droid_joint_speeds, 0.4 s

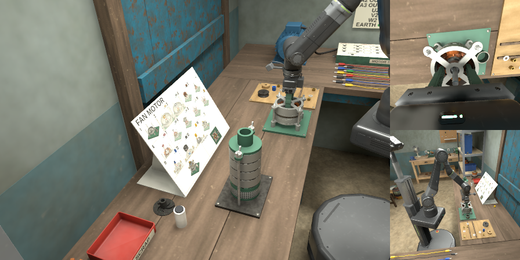R joints -37 33 108 0 39 15, 406 176 103, 0 -1 -100, 38 -93 1, 52. Torso joints 470. Base. Camera -145 1156 726, 63 -54 -56, -69 -72 -9

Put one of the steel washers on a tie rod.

[0.00, -0.26, -0.09, 0.00, 0.35, -0.01, 0.53, 0.000, 0.000, 0.000, 0.000]
